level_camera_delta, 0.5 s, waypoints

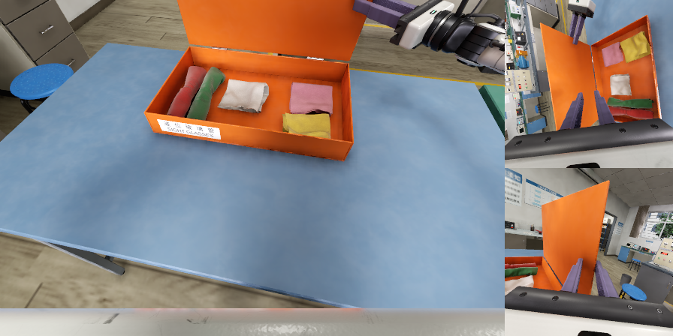R 266 231 642, -63 1 77, 77 -8 63, 30. L -32 80 491, 33 73 60, -14 66 -73, 27. Base. Head 0 55. Camera 462, 0 82 57, 100 0 0

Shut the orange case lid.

R492496468512490487497 L500500500 B500500500
